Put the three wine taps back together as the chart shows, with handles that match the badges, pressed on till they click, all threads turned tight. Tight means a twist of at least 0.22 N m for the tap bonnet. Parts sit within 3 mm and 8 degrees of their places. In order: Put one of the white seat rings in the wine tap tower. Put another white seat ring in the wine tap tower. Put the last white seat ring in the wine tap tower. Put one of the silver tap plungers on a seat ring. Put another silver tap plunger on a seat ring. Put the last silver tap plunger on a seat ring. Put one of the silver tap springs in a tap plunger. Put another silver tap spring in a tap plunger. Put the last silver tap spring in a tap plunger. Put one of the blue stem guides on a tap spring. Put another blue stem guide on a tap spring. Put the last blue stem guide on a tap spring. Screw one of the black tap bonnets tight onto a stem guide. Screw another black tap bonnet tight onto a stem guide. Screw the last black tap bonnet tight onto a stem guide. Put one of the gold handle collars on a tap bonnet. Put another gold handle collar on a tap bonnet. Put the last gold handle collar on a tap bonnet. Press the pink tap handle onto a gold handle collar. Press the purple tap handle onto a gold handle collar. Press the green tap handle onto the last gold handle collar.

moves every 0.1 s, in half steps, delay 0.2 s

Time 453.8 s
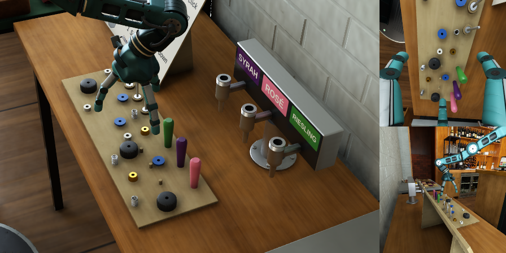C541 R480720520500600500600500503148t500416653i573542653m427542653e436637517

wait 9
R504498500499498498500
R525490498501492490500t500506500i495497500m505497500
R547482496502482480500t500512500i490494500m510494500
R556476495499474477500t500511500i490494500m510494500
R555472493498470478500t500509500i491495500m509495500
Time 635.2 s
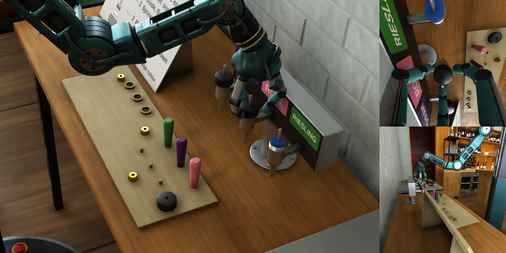C541 R541705507501600500402500518049t500467653i528516652m472516653e461666499

Rt500505500
Rt500505500i496498500m504497500
Rt500505500i496498500m505497500
Ri496498500m501500500
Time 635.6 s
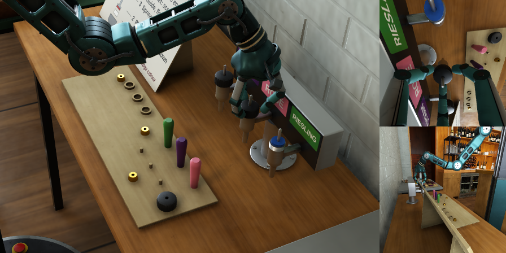C541 R541705507500600500402500518041t500472653i525515652m475515653e461666499

Rt500505498i494496498m507496497
Rt500518492i477487488m524486487
R500500500501502502500t500527486i468482479m534480478
R499500498500516500500t500527485i467481478m534480477
R499498498500534500500t500530483i464480474m537479473
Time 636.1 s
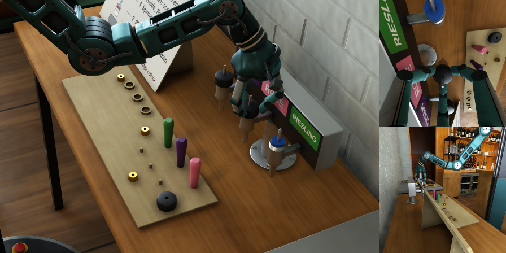C541 R541706507500600500402500519035t500475652i522513652m477513652e461666499

R500498500500544500500t500526486i468482479m534481478
R500498500500546500500t500529484i465480475m537479474
R500498500500546500500t500532481i462478470m540477469
R500498500500546500500t500533480i460477468m541476467
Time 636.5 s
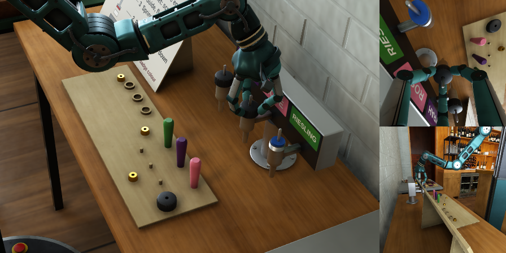C541 R541706507500600500411500545034t500476652i522513652m477513652e462665502

R500498500500548500500
R500498500500546500500
R500498500500532500500
hold
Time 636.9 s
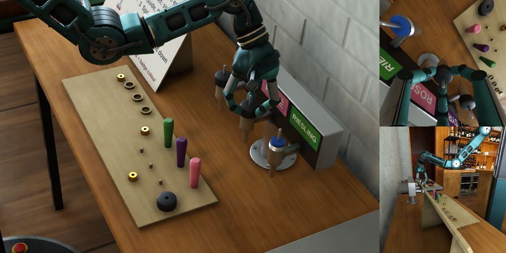C541 R541706507500600501429500570034t500476651i522513652m477513652e465662504

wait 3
R499498503
hold
R498498504
hold
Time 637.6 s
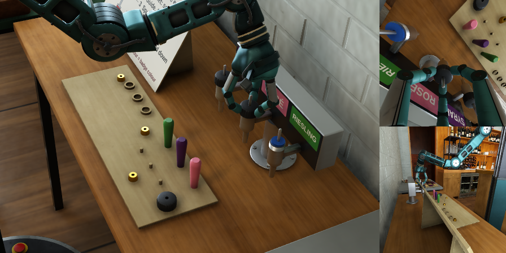C541 R541706507500600500432500573034t500476651i522513652m477513652e466661504

hold
R499496503t500519491i475486485m526485485
Rt500502499i497498499m503498499
Rt500499500i501500500m499500500
R498492501t500499500i501500500m499501500
R492476498t500499500i501500500m499501500
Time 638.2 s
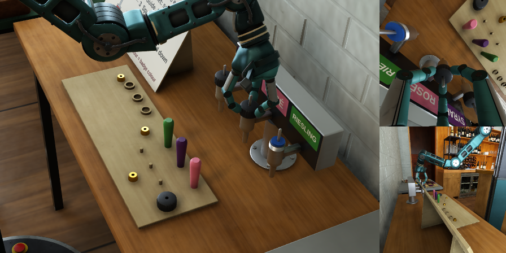C541 R541705507500600500433500574037t500474652i524514652m476514652e466661504

R483458492498500501500t500499500i501501500m498501500
R458454472498494501500t500493500i506503500m494503500
R435462454500492500500
R419484440500492500500t500494500i505503500
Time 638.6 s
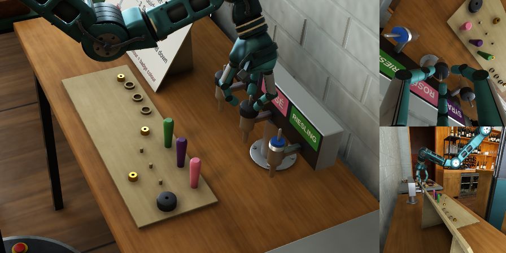C541 R537698505500600500432500573043t500471652i526515652m474515652e464663504

R416506435501490502500m498501500
R419526433499490503500
R424538437499490503500
R429548441498492501500
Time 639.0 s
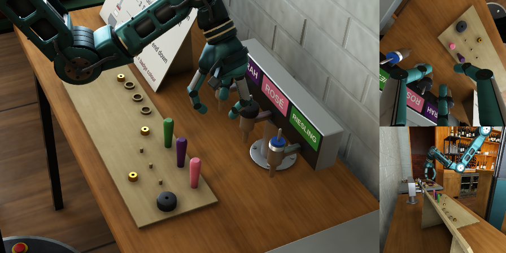C541 R519698492501600500427500569053t500465652i530518652m470517652e450673496

R433556443500492500500t500499501
R439566446500490500500
R447576451500490500500
R459586462500492500500
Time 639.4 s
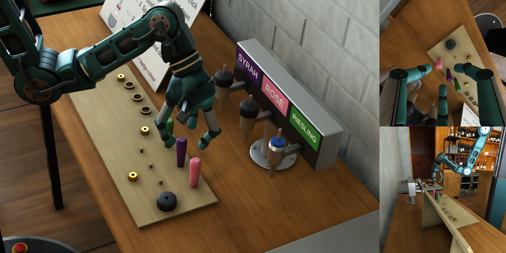C541 R505710480500600500423500563054t500465653i531518652m470517652e432681491

R471590473500492500500
R484576486498494501500
R495554496498496501500
R500530500
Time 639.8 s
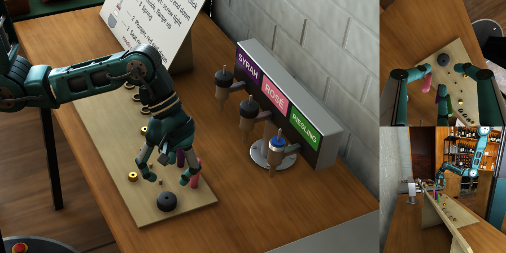C541 R498727474500600500419499559054t500464653i531518652m470517652e420683490

R500514500
hold
hold
hold
